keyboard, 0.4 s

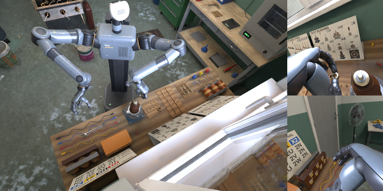R -295 1018 399, 36 76 -54, -84 0 -55, 72, tips 17 2 124, 28 91 125, 6 91 124, -13 40 66. L 111 1055 547, -6 99 -13, -90 0 44, 4, tips 17 -31 107, 25 -59 109, 6 -45 63, -14 -43 57. Base. Camera 1344, 11 88 46, 99 -12 0

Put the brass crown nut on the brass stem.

L> a20 f5 s19 x4
